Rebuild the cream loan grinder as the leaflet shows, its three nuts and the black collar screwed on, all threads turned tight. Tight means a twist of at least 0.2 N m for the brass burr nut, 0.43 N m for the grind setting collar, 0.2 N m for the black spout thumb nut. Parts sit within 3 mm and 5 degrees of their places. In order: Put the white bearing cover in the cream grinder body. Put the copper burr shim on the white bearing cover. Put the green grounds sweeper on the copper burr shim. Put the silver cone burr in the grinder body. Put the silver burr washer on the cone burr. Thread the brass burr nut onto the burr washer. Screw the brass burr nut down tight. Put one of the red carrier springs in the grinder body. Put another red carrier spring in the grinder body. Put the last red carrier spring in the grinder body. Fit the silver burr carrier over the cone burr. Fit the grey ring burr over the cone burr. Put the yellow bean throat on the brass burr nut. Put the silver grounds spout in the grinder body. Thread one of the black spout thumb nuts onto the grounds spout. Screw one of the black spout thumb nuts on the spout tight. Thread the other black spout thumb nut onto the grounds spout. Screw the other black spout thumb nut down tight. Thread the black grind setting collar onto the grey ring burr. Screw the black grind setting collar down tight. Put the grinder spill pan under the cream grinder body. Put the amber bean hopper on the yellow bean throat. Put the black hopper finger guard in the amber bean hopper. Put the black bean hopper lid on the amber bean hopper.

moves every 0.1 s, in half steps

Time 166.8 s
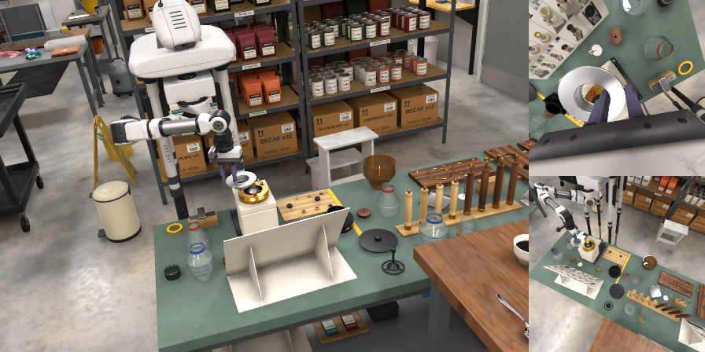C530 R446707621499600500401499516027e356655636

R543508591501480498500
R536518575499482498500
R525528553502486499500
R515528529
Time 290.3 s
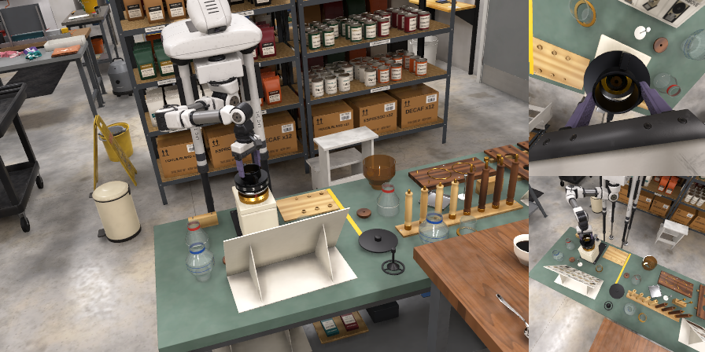C530 R462708635500600500434500425077e385665680

R501522502
R501520502
R500518500
R500516500
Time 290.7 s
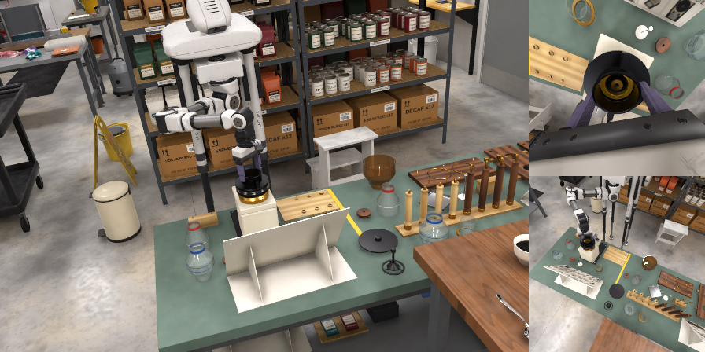C530 R462713635500600500434500425077e385667680

R500514500
R500512500
R500510500
R498510501
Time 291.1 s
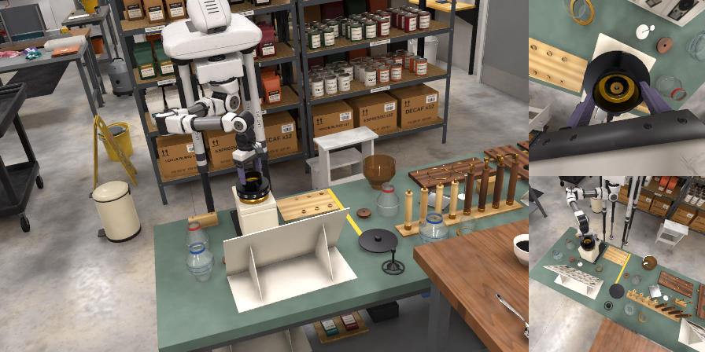C530 R462716635500600500434500425077e385668680

R498506501
R500506500
hold
hold
R500502500500548500500
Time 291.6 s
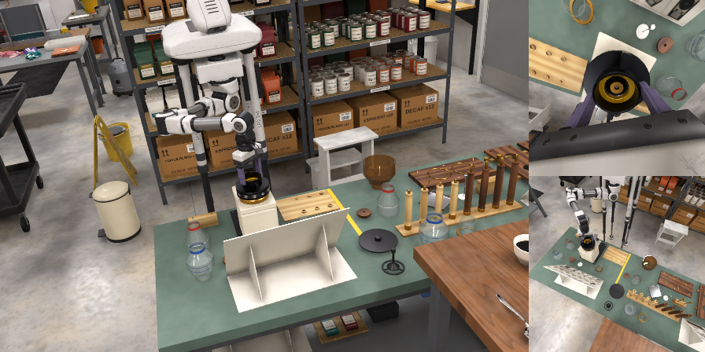C530 R462716635500600500434500425077e384669680

R500500500500598500500
R500500500500620500500
R500500500501620502500
R500500500501620502500
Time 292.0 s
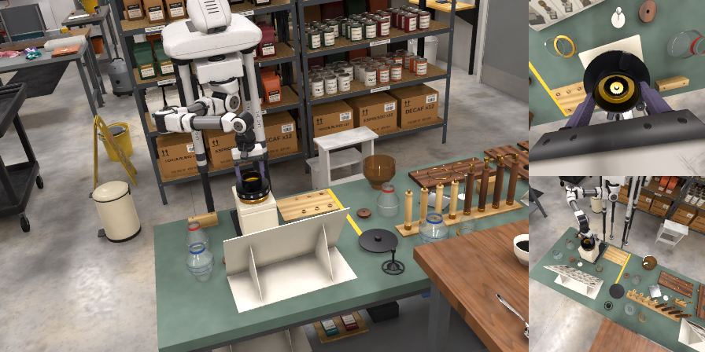C530 R462716635500600500400500493077e384666681

R498500501501620502500
R498500499499620502500
R498500499501622504500
R498500499501622504500
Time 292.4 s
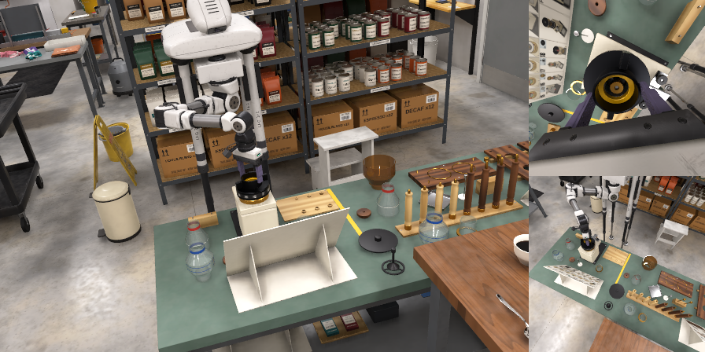C530 R462716635501600500431501573077e384662682

R498500499501620504500
R498500501501620504500
R496500501503620503500
R496500501503620503500
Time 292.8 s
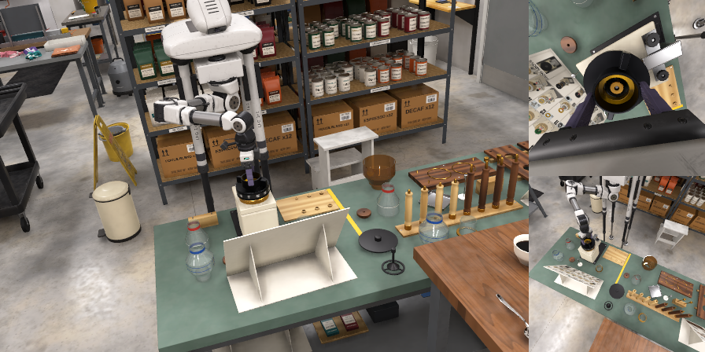C530 R463716635501600499512501599077e384657683

R496500501503622503500
R496500501503622503500
R496500501502620501500
R496500501502620501500e506478505
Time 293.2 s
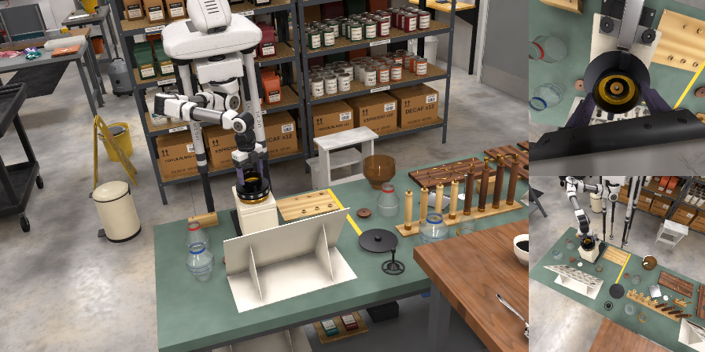C530 R462716635500600499584500554077e386650684

R496500501502620501500e500500500
R496500501502620501500e499502498
R496500501501622502500e498506499
R496500501501622502500e498506499
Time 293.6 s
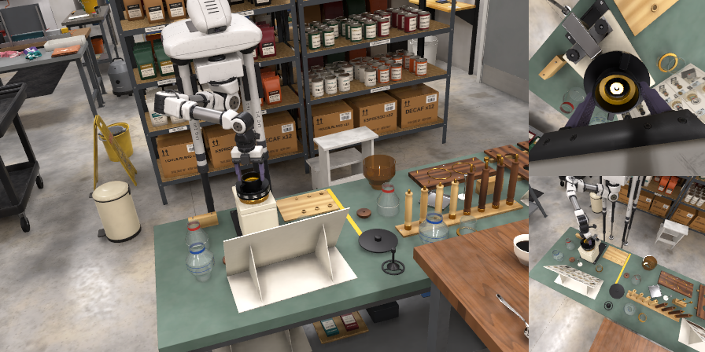C530 R462716635501600500595499469077e386650684

R496500501501620502500
R496500501501620502500e502498499
R497500503501620504500e501502498
R497500503503620503500
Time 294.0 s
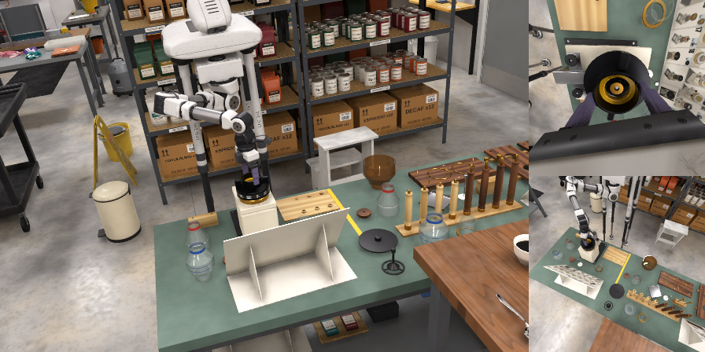C530 R462716635501600499537499407077e386650684

R497502503503612503510
R496502501503572503500
R496500501502528501500
hold
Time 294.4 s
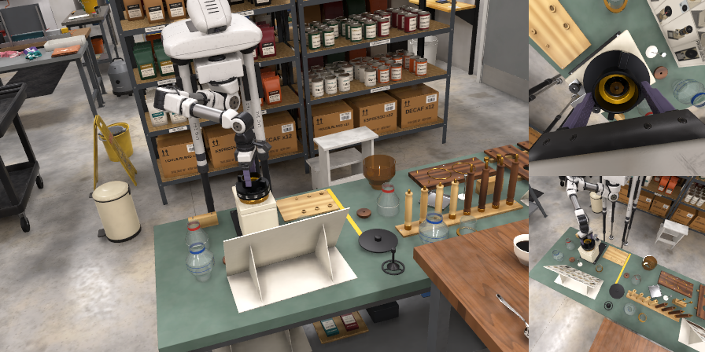C530 R462716635500600499483499401087e387646685

R501498502502492501500
R502492501502450501500
R502484499500406500500
R499486498499384498500
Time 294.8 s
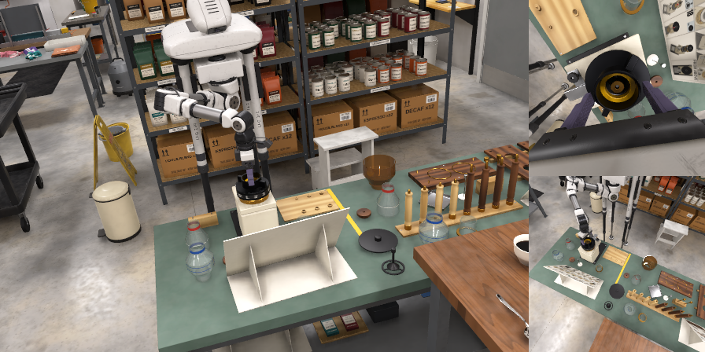C530 R462715635500600500517500401087e387648685

R500494500499378498500e491536492
R500500500500378500500
R502502499500378500500
R502500499501378498500
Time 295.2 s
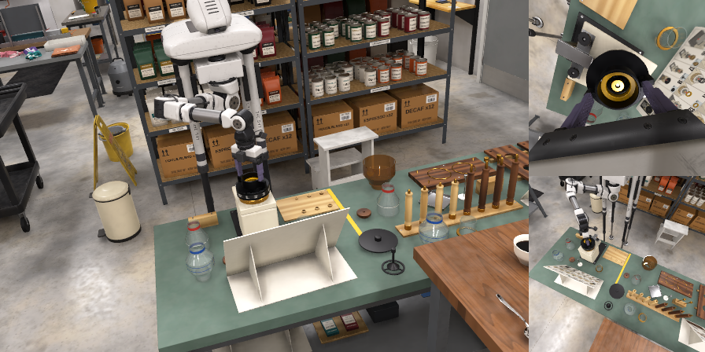C530 R462714635500600500587500451087e385655683

R500500500501380498500
R500500500499380498500
R500500500500378500500
R500500500500378500500
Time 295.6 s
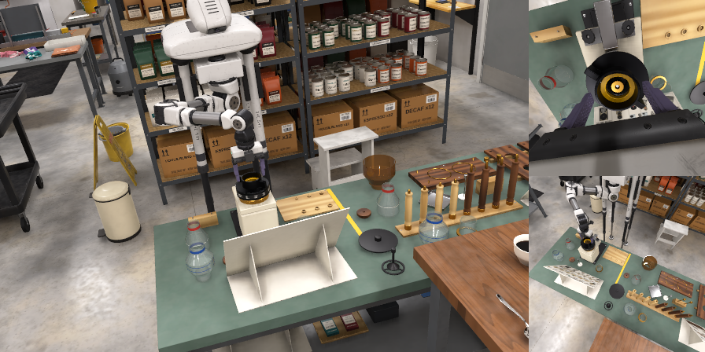C530 R462714635500600500593500536087e385660682

R500500500499380498500
R500500500499380498500
R500500500499378498500
R500500500502378499500
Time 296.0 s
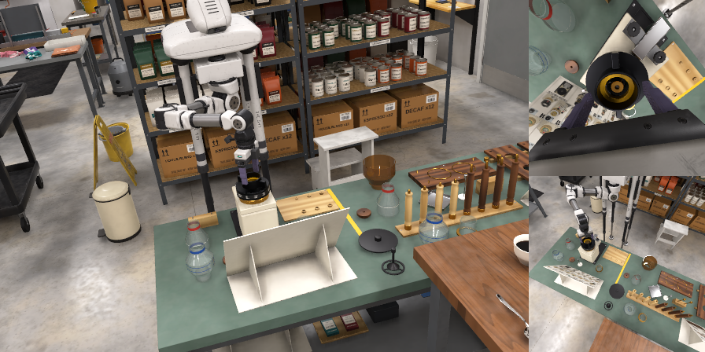C530 R462714635500600500531500595087e384664681

R500502500502378499500
R500500500499380498500
R500500500499380498500e499524496
R500500500499378498500
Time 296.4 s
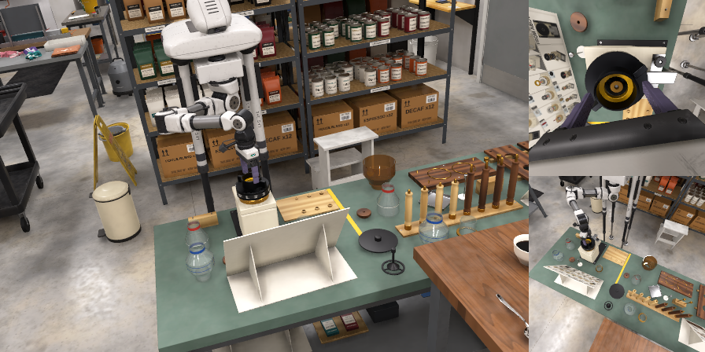C530 R462714635500600500446500584087e384668681

R500500500500378500500
R500500500500380500500
R500500500502380499500
R500500500502378499500e499486502
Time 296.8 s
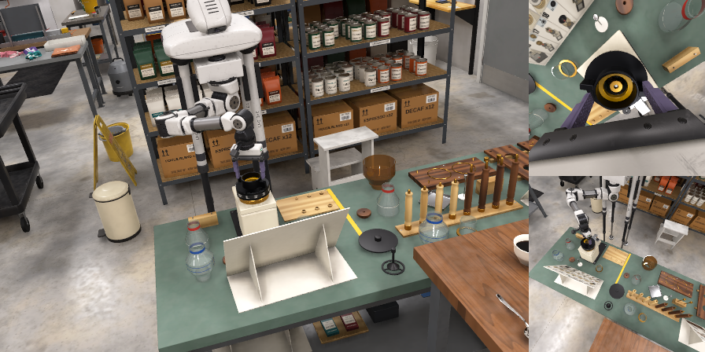C530 R462714635500600500401500512087e385671680

R500502500499378498500
R500502500499378498500
R500506500500388500460
R502504499500428500460
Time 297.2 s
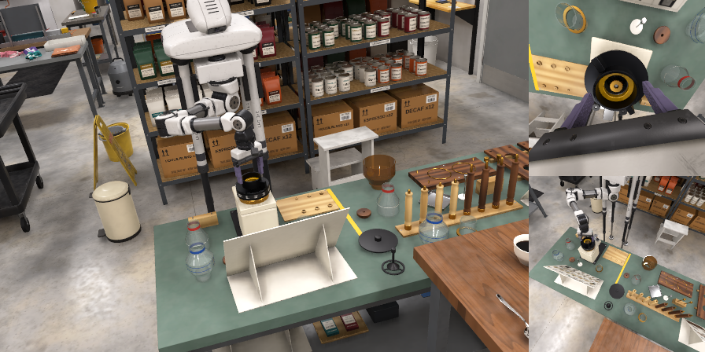C530 R462715635500600500427500432087e384671680

R501502502500472500460
R500500500
hold
R500500500500500500460
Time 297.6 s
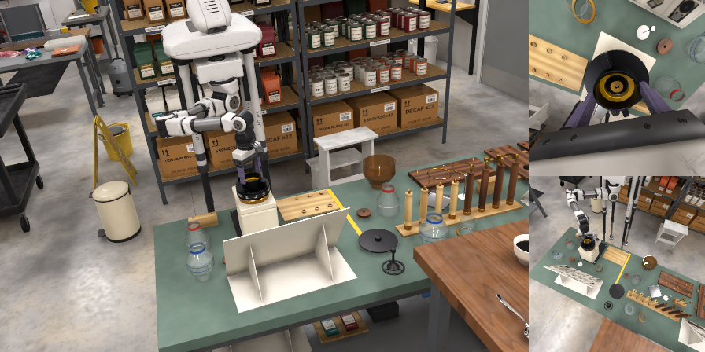C530 R462715635500600500436500423077e384671680

R500500500500500500490
R500500500500500500490
R500500500500500500490
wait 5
R500500500500550500500
R500500500500600500500
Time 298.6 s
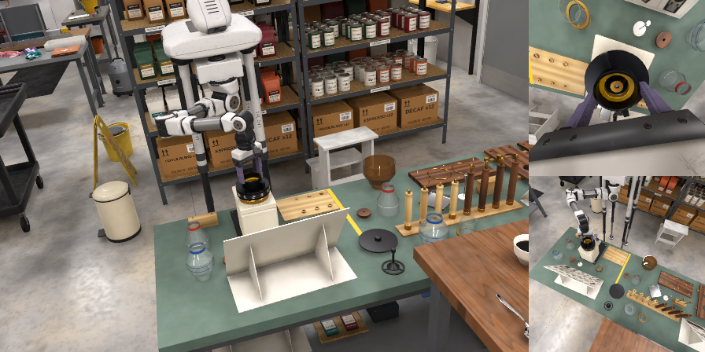C530 R462715635500600500419500441077e384671680

R499500498501620502500
R499500498501620502500
R499500498499620502500
R498500499499622502500
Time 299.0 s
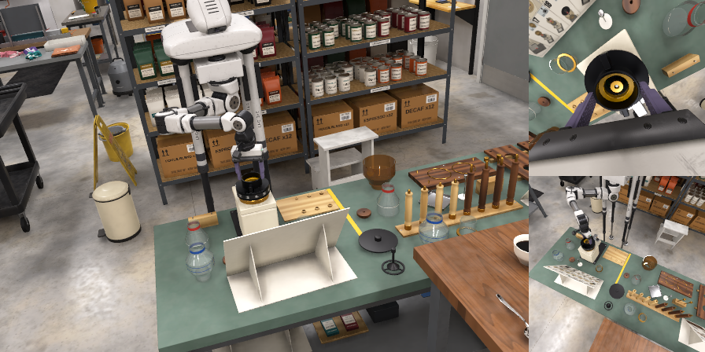C530 R462715635501600500403501524077e384668681

R498500499499622504500
R498500499501622504500
R498500499501620504500
R496500499501620504500
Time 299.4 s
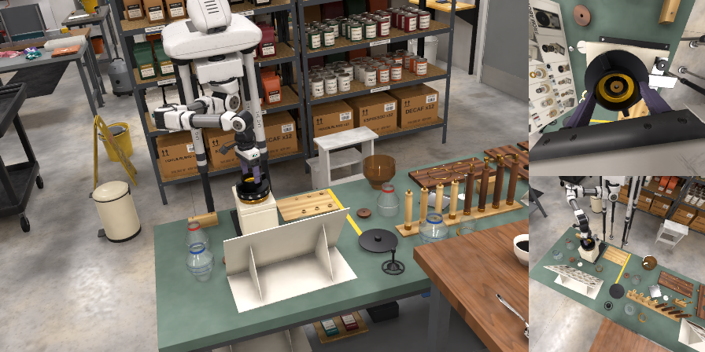C530 R462715635501600499457501590077e384664682

R496500499501622504500
R496500501503622503500
R496500501503622503500
R496500501503622503500
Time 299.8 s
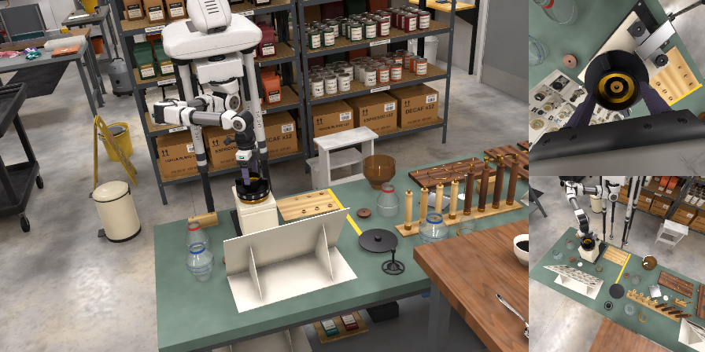C530 R462715635501600499543501590077e384659683

R496500501503622503500
R496500501502620501500
R496500501502620501500
R497502503502622501500
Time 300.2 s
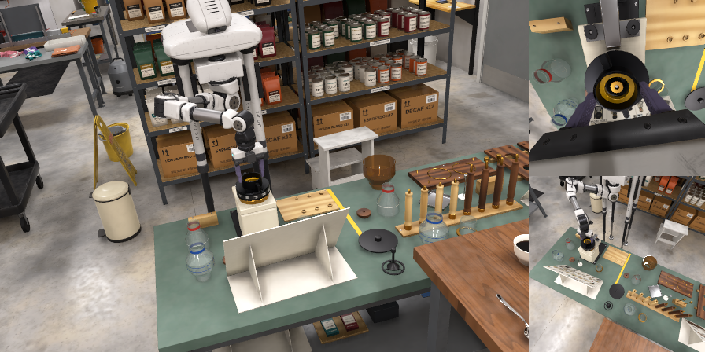C530 R462715635500600499597500524077e386653684

R497502503502622501500
R497502503502622501500e501494502
R497502503501622502500e498506499
R497502503501620502500
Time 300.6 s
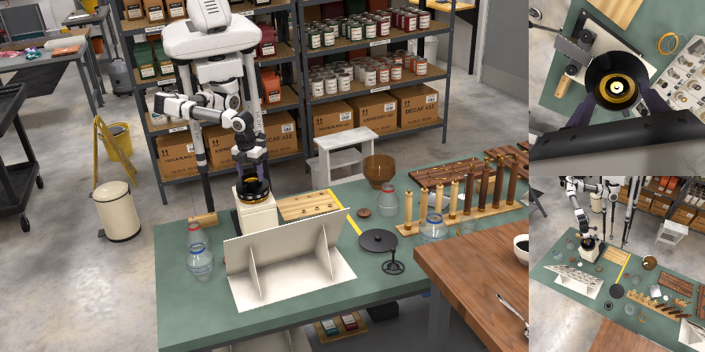C530 R462715635501600499580499440077e386650684

R499502502501620502500e499504498
R499502502502622501500
R499500502502622501500e504488501
R499502502503612503510
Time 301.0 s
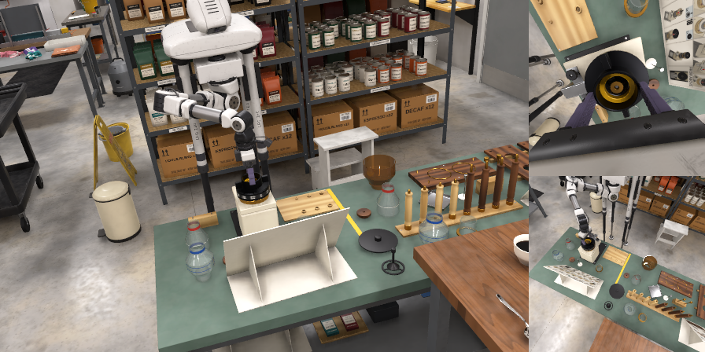C530 R462715635501600499504499400077e386648685

R498500501503572503500
R498500501502528501500
hold
R500500500502492499500
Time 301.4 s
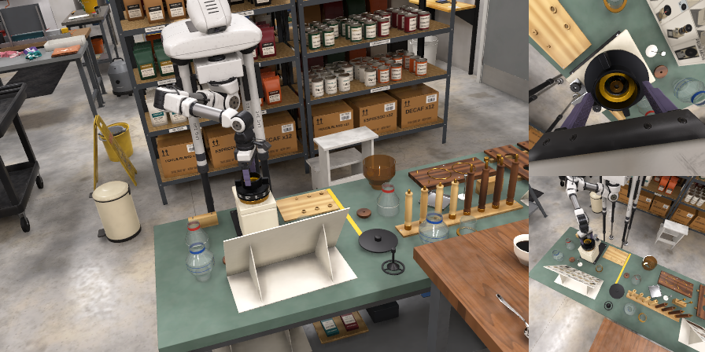C530 R462715635500600500483500401087e387646685

R501498502502450499500
R500494500500406500500
R500494500500382500500
R500498500499378498500
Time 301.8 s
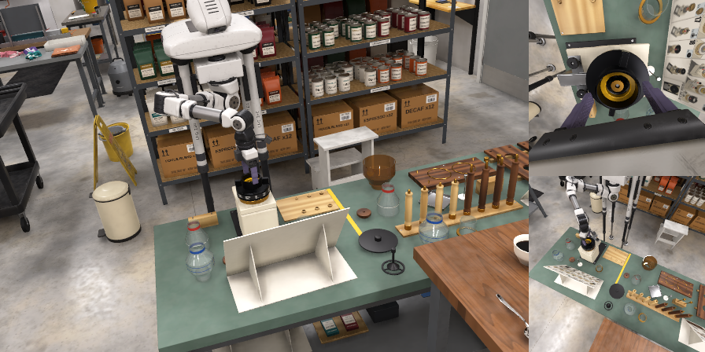C530 R462714635500600500548500412087e386650684

R500500500501378498500
R500500500499380498500
R502500499500380500500e497534490
R502500499500378500500
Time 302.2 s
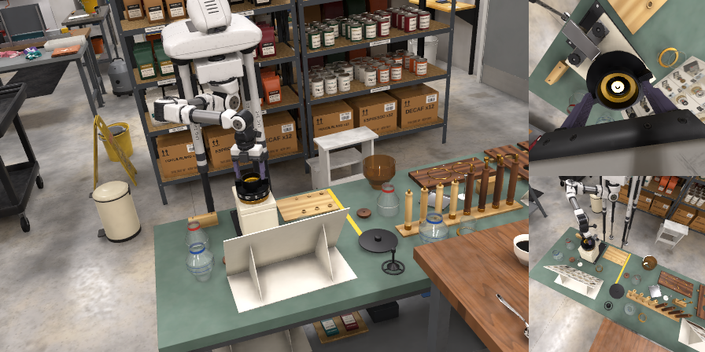C530 R462714635500600500598500482087e385656683

R500502500499378498500
R498500501499378498500
R500500500499380498500
R502500499500380500500
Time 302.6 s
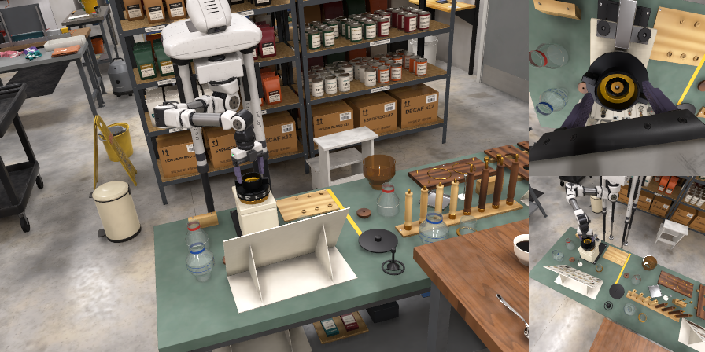C530 R462714635500600500577500564087e384662682

R500502500500378500500
R500500500502378499500
R500500500501380498500
R500500500499380498500
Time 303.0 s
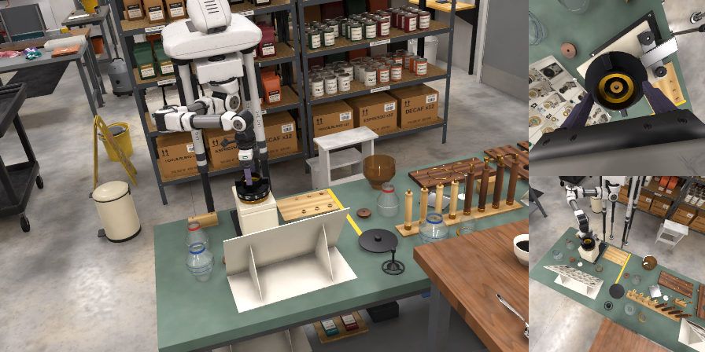C530 R462714635500600500499500600087e384665681

R500500500499378498500
R500500500500378500500
R500500500500378500500
R500500500500380500500e503520495
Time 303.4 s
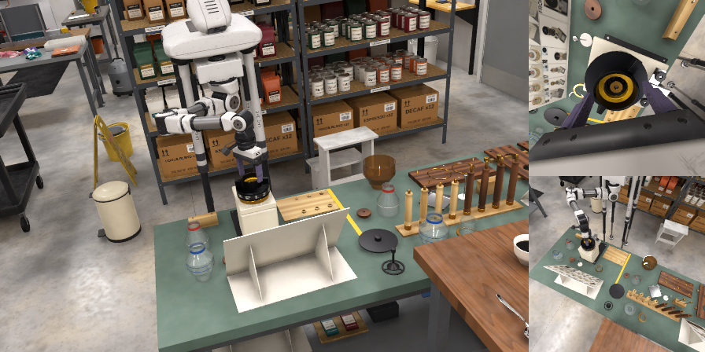C530 R462714635500600500422500562087e384668681

R500500500502380499500
R500500500501378498500
R500500500499378498500e497492503
R500500500500380500500e499480502
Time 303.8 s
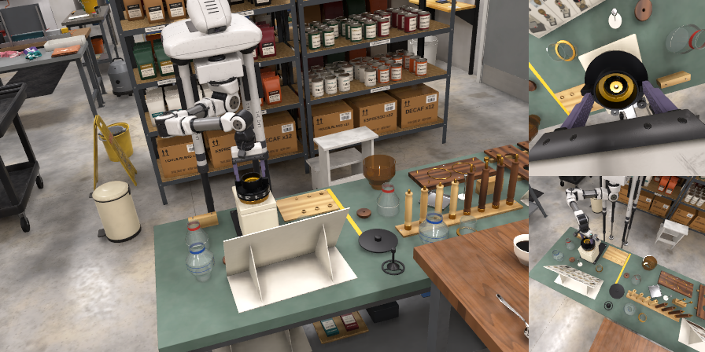C530 R462715635500600500402500479087e384671680

R500502500500380500500
R502506499502386499460
R500506500502428499460
R500502500500472500460
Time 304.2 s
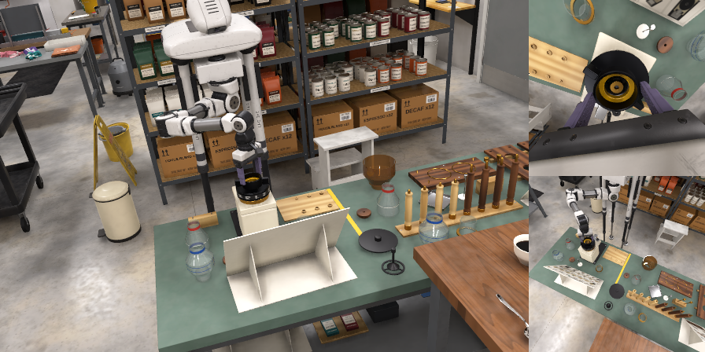C530 R462715635500600501435500424077e385671680

R500500500500496500460
R500500500498500501490
R500500500498500501490
R498500501500500500490
hold
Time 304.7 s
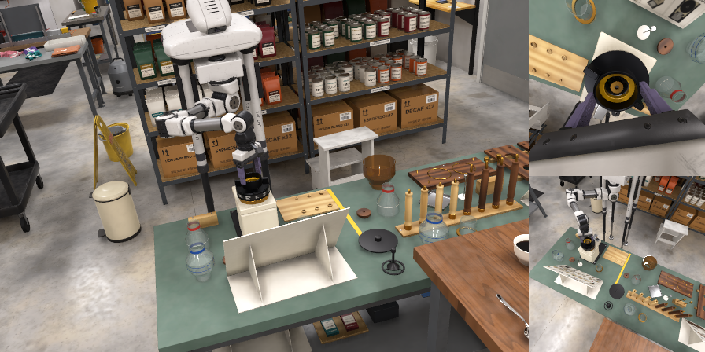C530 R462715635500600500436500423077e384671680

hold
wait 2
R500500500500550500500
R498500501501600502500
R498500501501620502500
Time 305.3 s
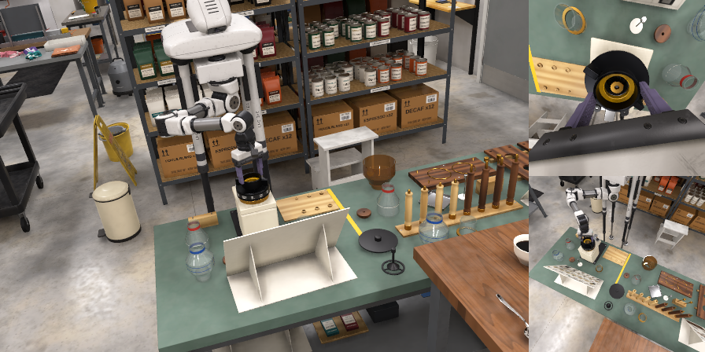C530 R462715635501600500413501450077e384670680

R498500501501620502500
R498500501499620502500
R498500501501622504500
R498500501501622504500
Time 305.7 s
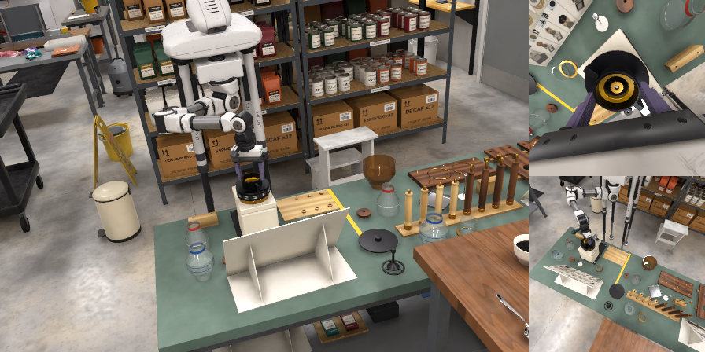C530 R462715635501600500406501535077e384667681

R498500501501622504500
R498500501501620504500
R496500501503620503500
R496500501503622503500
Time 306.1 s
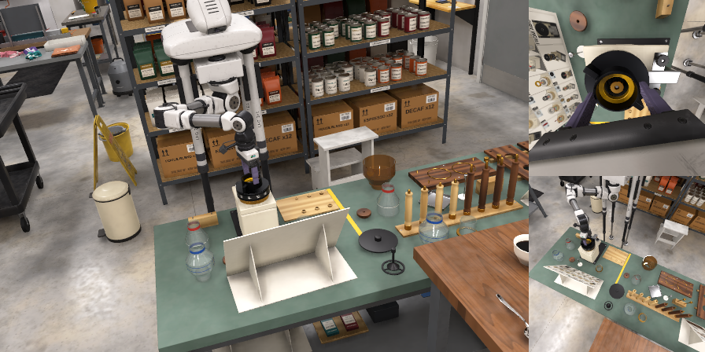C530 R462715635501600499468502595077e384662682

R496500501503622503500
R496500501505620503500
R496500501505620503500
R496500501502622501500
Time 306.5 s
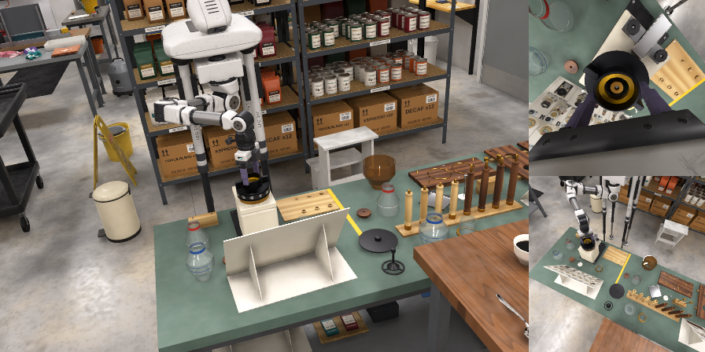C530 R462715635500600499553501585077e385657683

R496500501502622501500e505480503
R496500501502622501500
R496500501502622501500
R496500501502622501500
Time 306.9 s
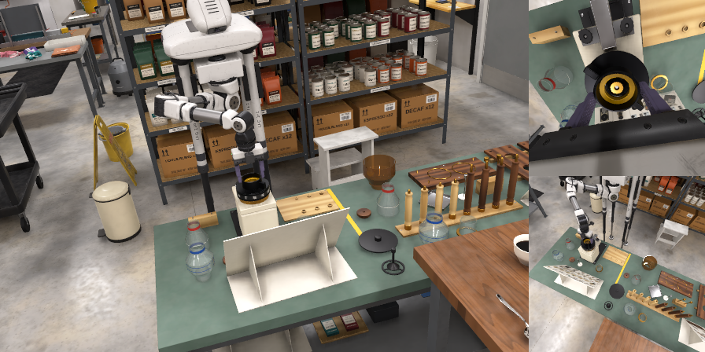C530 R462716635500600500599500513077e386652684

R496500501501620502500e503488503
R496500501501620502500e500502500
R496500501501622502500
R496500501501622504500e499504498
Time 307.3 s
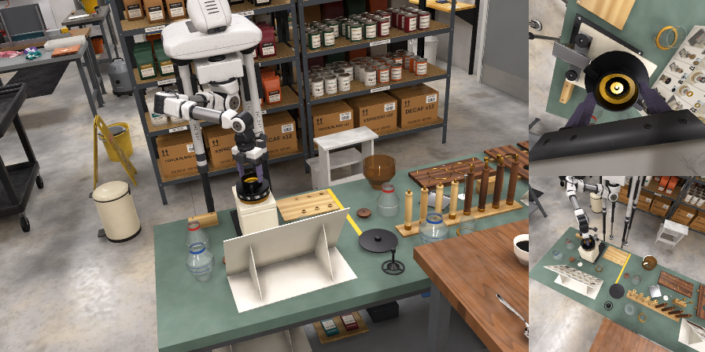C530 R462716635501600499573499431077e386649685

R498500501501620504500
R498500501503620503500e506486500
R498500501503614503510
R498500501503572503500
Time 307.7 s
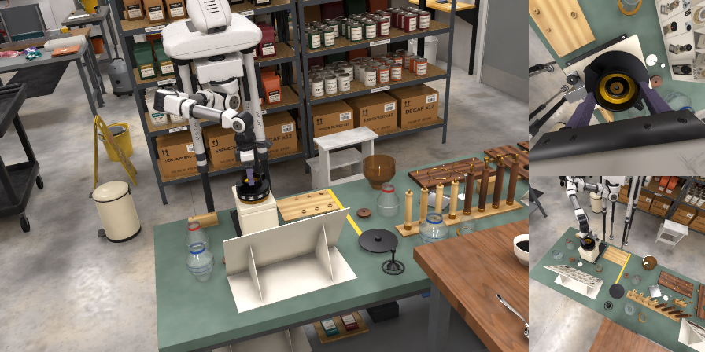C530 R462716635501600499495499400077e387647685

R498500501502528501500
hold
R500500500502492499500
R501496502500450500500
